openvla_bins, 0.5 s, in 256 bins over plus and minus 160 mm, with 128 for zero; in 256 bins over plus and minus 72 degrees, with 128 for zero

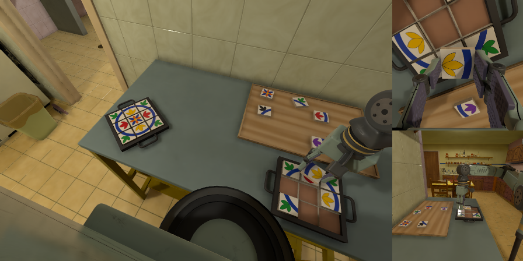R 330 108 467, 1 57 82, -68 -60 42, 47. Base. Head 20 55. Camera 511, 0 -57 -82

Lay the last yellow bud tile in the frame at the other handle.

86 150 124 128 107 97 80 128 128 128 128 128
